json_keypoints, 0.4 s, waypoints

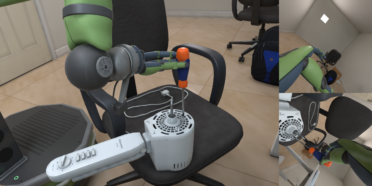R 39 -806 767, 71 -69 -15, 66 72 -22, 21, tips 25 49 145, 22 87 145, 5 82 147. L 532 -86 1014, 38 -88 -27, -92 -36 -12, 118, tips 15 27 141, 23 -110 144, 6 -110 144. Camera -432 -980 987, 72 47 -52, 50 -86 -10
{"right": {"points": [-46.2, -722.8, 785.4, 25.1, -820.6, 772.0, 51.9, -791.2, 762.9], "thumb": [25.2, 48.8, 145.4], "index": [22.3, 86.7, 145.4], "middle": [4.5, 82.4, 146.7]}, "left": {"points": [486.5, 19.9, 1046.7, 468.4, -111.2, 1006.2, 596.1, -61.1, 1022.4], "thumb": [15.1, 27.5, 140.9], "index": [23.2, -110.2, 143.8], "middle": [6.1, -110.3, 143.7]}}

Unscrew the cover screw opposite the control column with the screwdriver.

{"right": {"points": [-53.8, -732.6, 780.1, 30.4, -817.3, 762.7, 45.6, -796.8, 756.5], "thumb": [27.7, 88.6, 130.5], "index": [23.1, 63.5, 141.8], "middle": [6.0, 66.1, 142.1]}, "left": {"points": [486.9, 19.7, 1046.2, 469.0, -111.5, 1005.8, 596.6, -61.2, 1022.1]}}
